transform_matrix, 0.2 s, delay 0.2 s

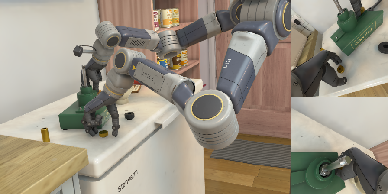R 627 -42 927, 0 1 -100, 79 -61 -1, 15, tips 17 32 124, 23 58 124, 5 66 126, -10 43 56, -22 42 51. L 530 169 867, -1 0 -100, -98 19 1, 53, tips 15 -13 125, 23 -80 125, 6 -81 125, -10 -40 66, -21 -39 60. Base. Camera 240 1001 1208, 18 -95 -27, -98 -16 -8
right matrix: 0.608 0.794 -0.003 0.627 0.794 -0.608 0.005 -0.042 0.002 -0.006 -1.000 0.927; gripper: 0.015; thumb: 0.017 0.032 0.124; index: 0.023 0.058 0.124; middle: 0.005 0.066 0.126; ring: -0.010 0.043 0.056; little: -0.022 0.042 0.051
left matrix: -0.187 -0.982 -0.005 0.530 -0.982 0.187 0.000 0.169 0.001 0.005 -1.000 0.867; gripper: 0.053; thumb: 0.015 -0.013 0.125; index: 0.023 -0.080 0.125; middle: 0.006 -0.081 0.125; ring: -0.010 -0.040 0.066; little: -0.021 -0.039 0.060
base: 0.000 0.000 0.000

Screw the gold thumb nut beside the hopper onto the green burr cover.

right matrix: 0.609 0.793 -0.002 0.627 0.793 -0.609 0.005 -0.042 0.002 -0.005 -1.000 0.927; gripper: 0.023; thumb: 0.017 0.027 0.124; index: 0.023 0.062 0.124; middle: 0.005 0.070 0.125; ring: -0.011 0.042 0.056; little: -0.021 0.041 0.051
left matrix: -0.187 -0.982 -0.005 0.531 -0.982 0.187 0.000 0.168 0.001 0.005 -1.000 0.866; gripper: 0.037; thumb: 0.015 -0.021 0.125; index: 0.023 -0.071 0.125; middle: 0.006 -0.072 0.125
